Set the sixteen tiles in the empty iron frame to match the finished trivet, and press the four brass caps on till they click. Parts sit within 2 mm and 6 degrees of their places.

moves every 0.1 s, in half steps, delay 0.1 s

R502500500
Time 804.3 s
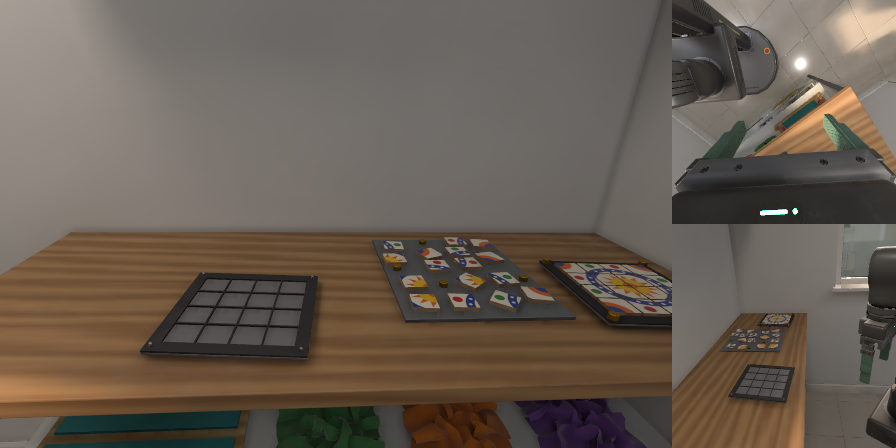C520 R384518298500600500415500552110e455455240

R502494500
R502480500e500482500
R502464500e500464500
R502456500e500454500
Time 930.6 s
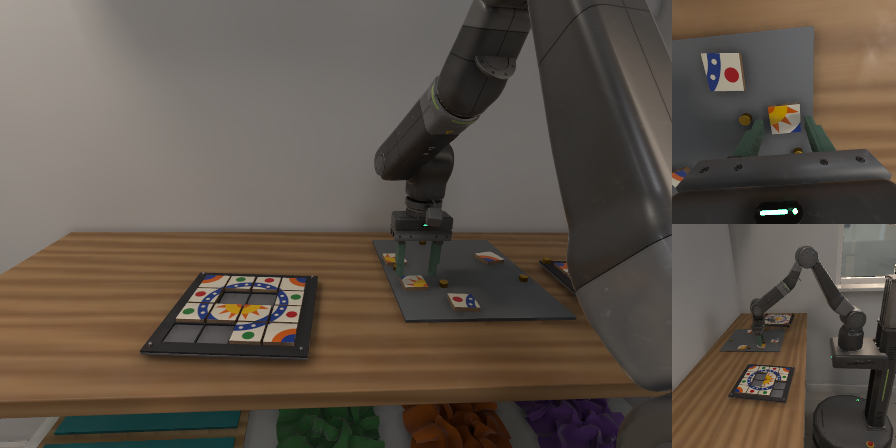C520 R543589421500600499400500493057e547467352

hold
hold
R498508500
R496516500
R496514500
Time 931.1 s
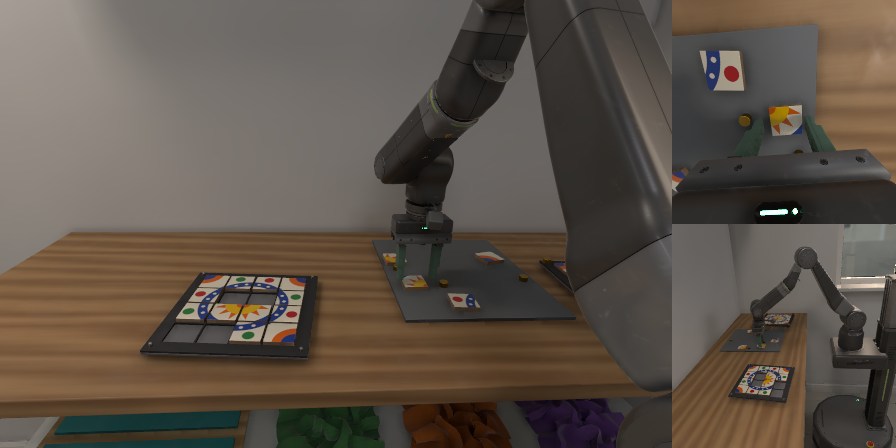C520 R543590421500600500400500492057e546468353

hold
R500500498
R502500498500500502481
hold
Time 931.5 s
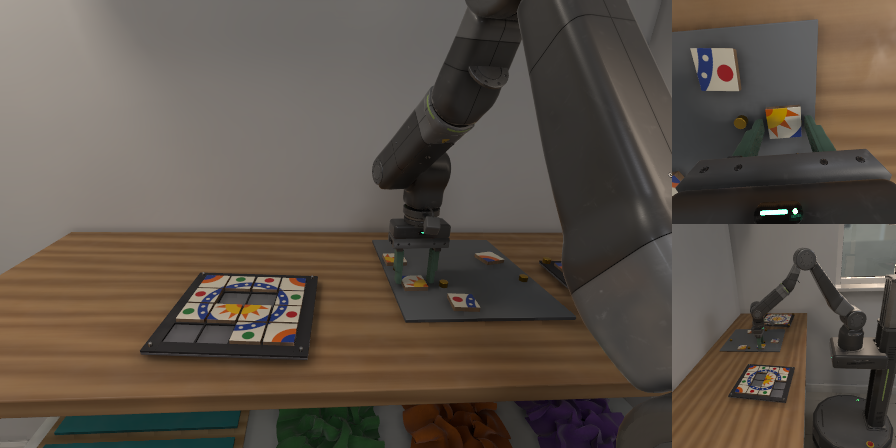C520 R543592421500600500400500492057e546469354

hold
R500498498
hold
hold
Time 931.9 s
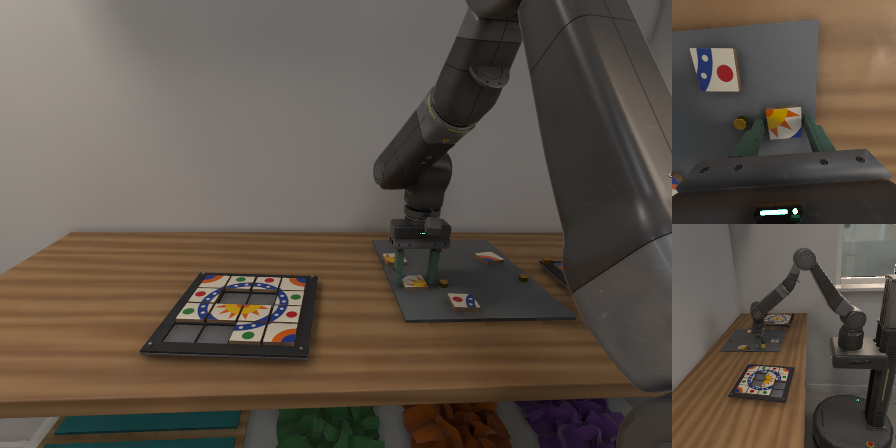C520 R543592421500600500400500492057e546469354

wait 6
R500498498
hold
hold
hold
R500482498
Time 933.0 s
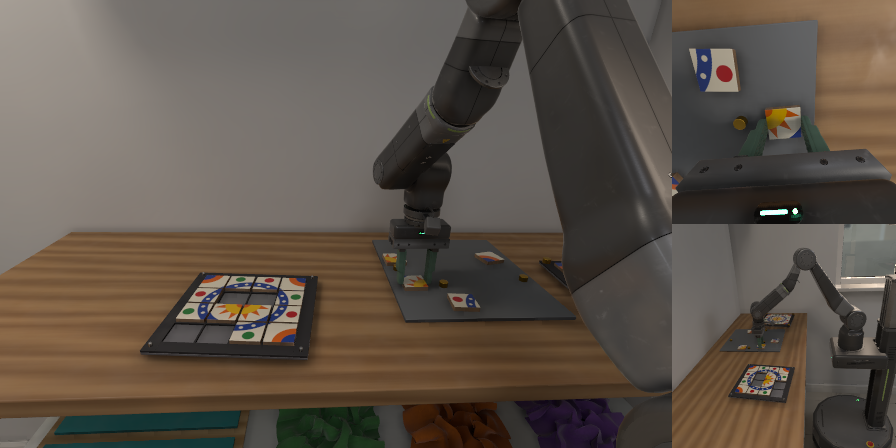C520 R543592421500600500400500492047e546469354

R496466496
R471458491500502500500
R442460484500504500500
R413472479
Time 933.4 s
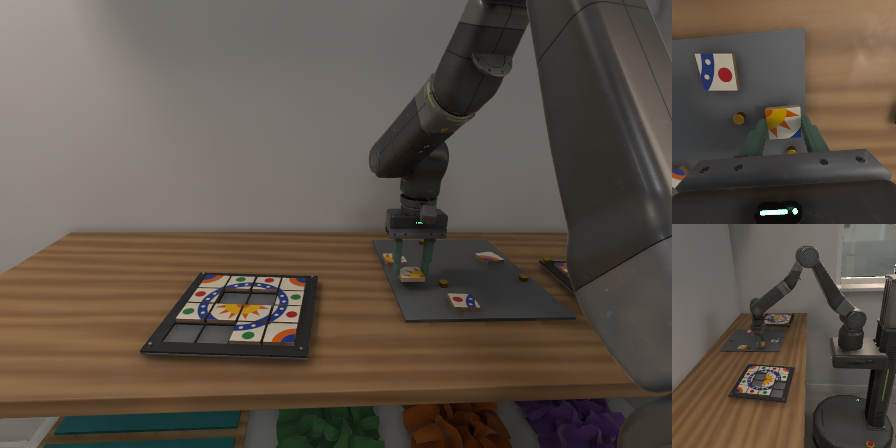C520 R538586420500600500400500493047e546467351

R397486475500502500500
R390496472500504500500
R390498472
R391498474500502500500
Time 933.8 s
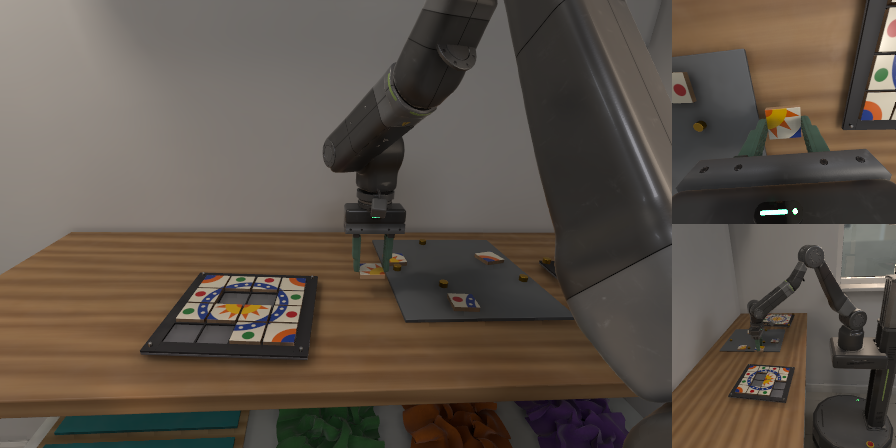C520 R516583415500600500400500495047e536466346

R391498474500502500500
R390498472500504502500
R390498472
R391498474500502502500
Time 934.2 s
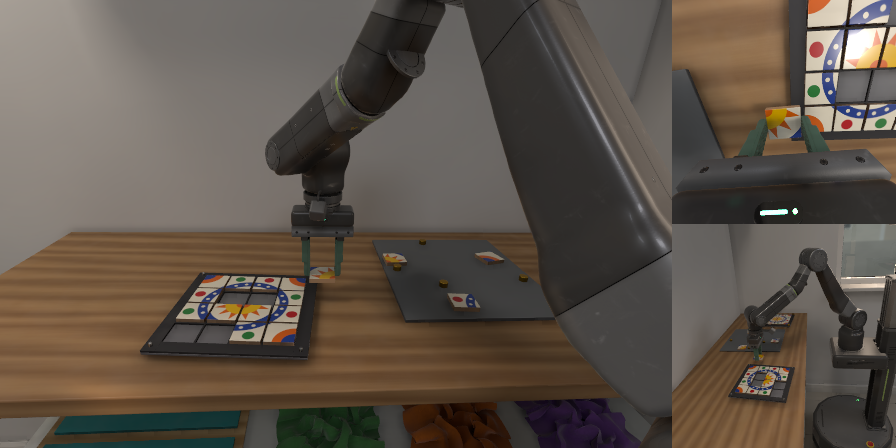C520 R492583410500600500400500498047e525468343

R393500473500504500500
R392500471
R394502473500502502500
R405508476500502502500
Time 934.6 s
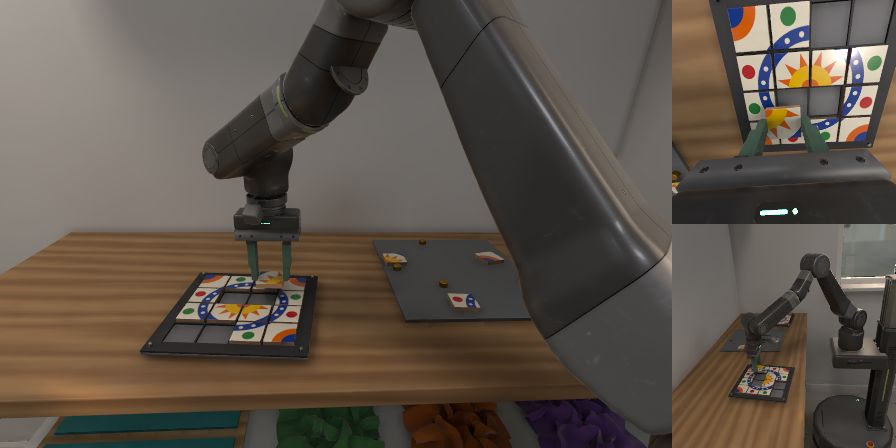C520 R469583404501600500400501499047e513473340

R423516480500504502500
R454520487
R483518494500502502500
R498508498
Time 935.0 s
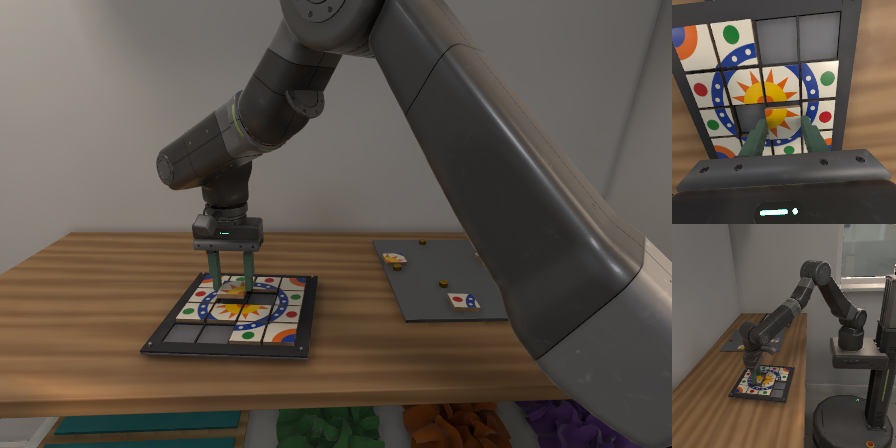C520 R454587401500600500400500502047e504480339

R502502498
hold
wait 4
R504496500
hold
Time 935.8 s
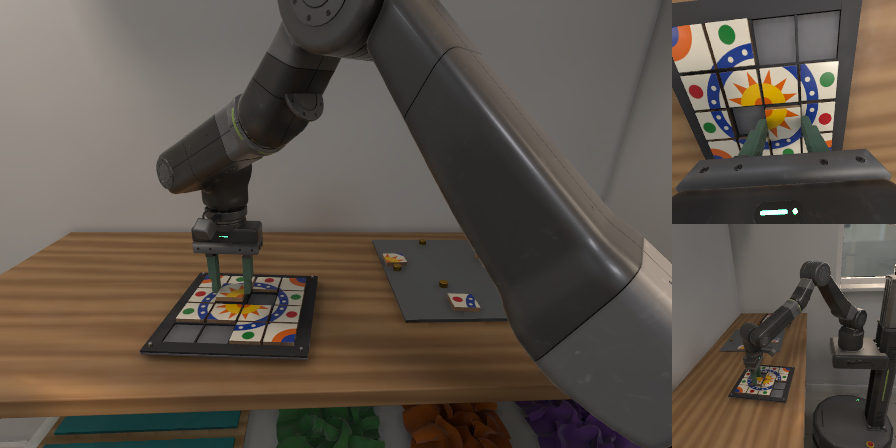C520 R454588401500600500400500502047e504480339

hold
hold
R502506498
R502514498
R502512498
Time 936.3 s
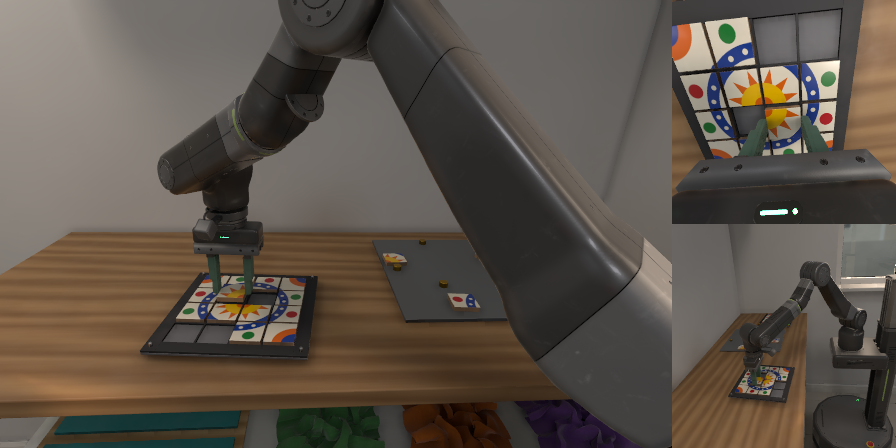C520 R455589401500600500400500502047e504480339

R502504498
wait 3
R502498500500500500510
hold
hold
R502498498
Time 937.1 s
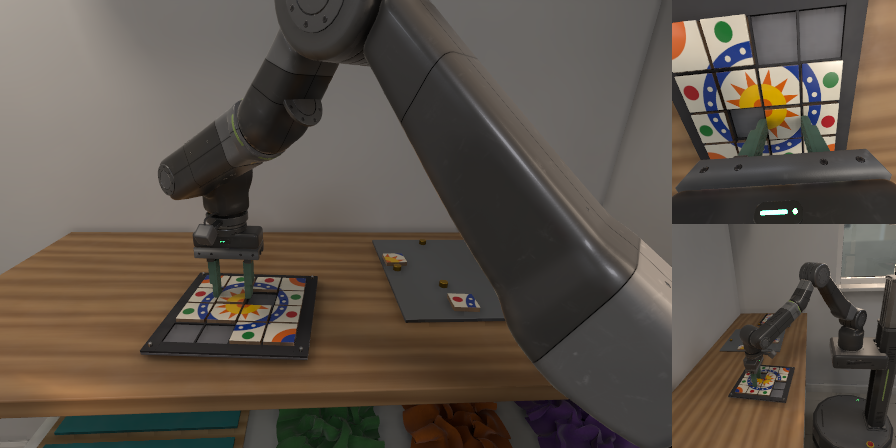C520 R455591401500600500400500502047e503481340

hold
hold
hold
hold
R502482500
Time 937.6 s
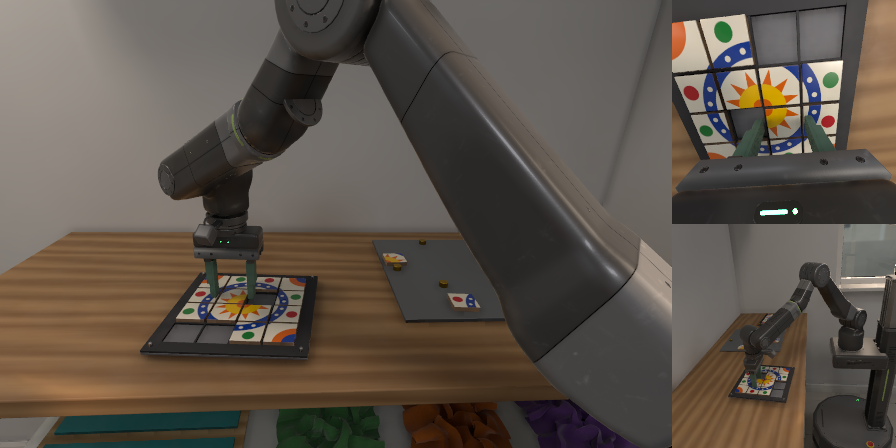C520 R455591401500600500400500502057e503481340

R506468501
R530464515
R555470528500498500500
R577478542500496500500
